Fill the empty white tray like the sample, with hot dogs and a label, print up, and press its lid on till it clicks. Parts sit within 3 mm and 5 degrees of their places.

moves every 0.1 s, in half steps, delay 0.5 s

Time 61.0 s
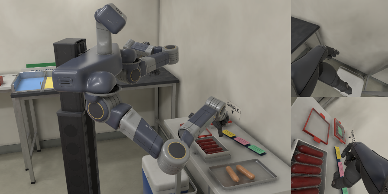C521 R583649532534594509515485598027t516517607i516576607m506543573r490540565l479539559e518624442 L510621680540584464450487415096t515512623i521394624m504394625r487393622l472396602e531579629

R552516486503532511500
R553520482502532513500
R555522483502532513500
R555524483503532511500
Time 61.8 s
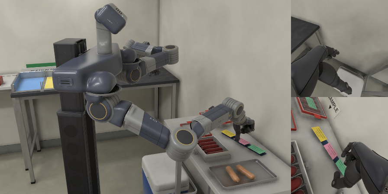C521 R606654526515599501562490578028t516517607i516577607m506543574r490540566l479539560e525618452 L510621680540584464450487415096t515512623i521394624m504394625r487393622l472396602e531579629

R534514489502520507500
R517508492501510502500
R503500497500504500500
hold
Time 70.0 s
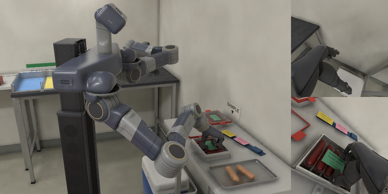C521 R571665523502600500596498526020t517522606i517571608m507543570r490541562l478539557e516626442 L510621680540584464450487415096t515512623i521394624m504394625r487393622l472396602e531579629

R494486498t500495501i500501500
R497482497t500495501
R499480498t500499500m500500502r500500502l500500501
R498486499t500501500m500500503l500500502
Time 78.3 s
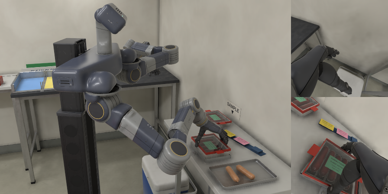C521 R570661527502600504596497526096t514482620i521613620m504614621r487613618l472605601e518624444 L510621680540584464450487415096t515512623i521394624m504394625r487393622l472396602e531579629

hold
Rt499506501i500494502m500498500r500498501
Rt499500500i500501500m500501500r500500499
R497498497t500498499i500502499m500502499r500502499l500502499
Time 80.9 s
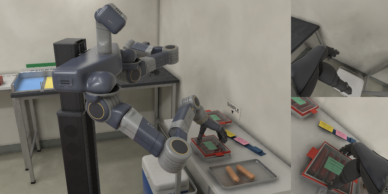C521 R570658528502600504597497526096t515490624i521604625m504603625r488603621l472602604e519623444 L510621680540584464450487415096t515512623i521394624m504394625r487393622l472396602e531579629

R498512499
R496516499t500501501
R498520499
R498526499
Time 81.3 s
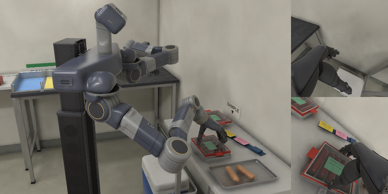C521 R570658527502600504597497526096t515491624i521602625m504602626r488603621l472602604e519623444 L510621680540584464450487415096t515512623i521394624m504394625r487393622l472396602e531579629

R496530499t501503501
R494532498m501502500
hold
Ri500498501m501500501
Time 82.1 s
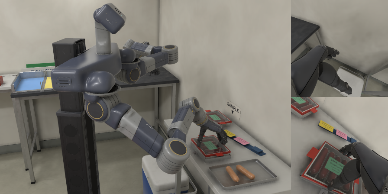C521 R570660528503600504597496526096t514489623i521602625m504601624r488603621l472602604e519624445 L510621680540584464450487415096t515512623i521394624m504394625r487393622l472396602e531579629

R497482497t501496498i500511496m501506499r500506499l500504497
R497456497t501492497i500512496m500507499r500506499l501504497
R482436489504500495500t501491497l500504497e504474487
R463432477503500488500t500495498l499506496e492478469
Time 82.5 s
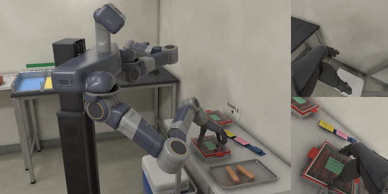C521 R570660528503600504597496526092t514491624i521596627m503601625r488603621l472602604e519624445 L510621680540584464450487415096t515512623i521394624m504394625r487393622l472396602e531580629

R448436464505500483500e479488458
R438442457506500481500l499504498
R434446454504500480500l499503498
R434448456504500480500l500501499
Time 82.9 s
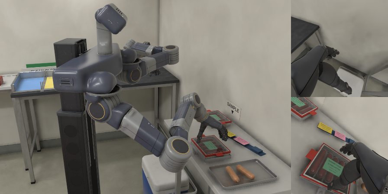C521 R569652527503600505597496526096t515487622i521608623m504609624r488609620l473603603e520621444 L511621680540584464450487415096t515512623i521394624m504394625r487393622l472396602e531579629

R444456463505500483500l500499500
R460470472503500488500
R476484483502500494500
R490494493
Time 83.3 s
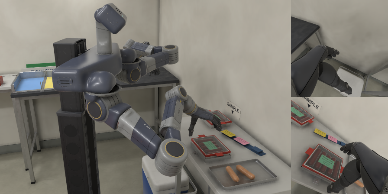C521 R557638518517598508595481525096t515485621i521609623m504609624r488610620l472608600e514620433 L510621680540584464450487415096t515512623i521394624m504394625r487393622l472396602e531579629

hold
hold
hold
hold
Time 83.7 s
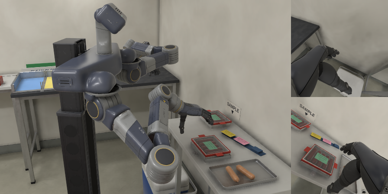C521 R548631512527596511593471524096t515485621i521609623m504609624r488610620l472607600e508621427 L510621680540584464450487415096t515512623i521394624m504394625r487393622l472396602e531579629

hold
hold
hold
hold
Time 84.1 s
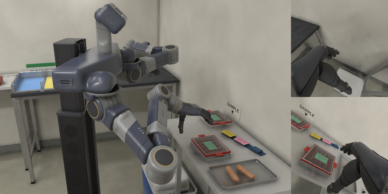C521 R548631512527596511593471524096t515485621i521609623m504609624r488610620l472607600e508621427 L510621680540584464450487415096t515512623i521394624m504394625r487393622l472396602e531579629

hold
hold
hold
hold
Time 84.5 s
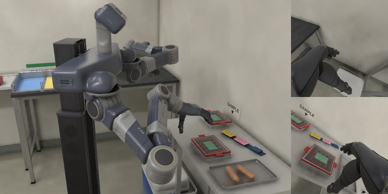C521 R548631512527596511593471524096t515485621i521609623m504609624r488610620l472607600e508621427 L510621680540584464450487415096t515512623i521394624m504394625r487393622l472396602e531579629

hold
hold
hold
hold
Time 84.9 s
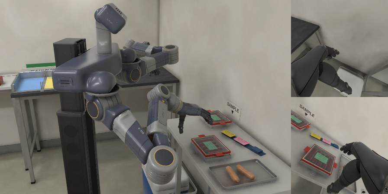C521 R548631512527596511593471524096t515485621i521609623m504609624r488610620l472607600e508621427 L510621680540584464450487415096t515512623i521394624m504394625r487393622l472396602e531579629

done
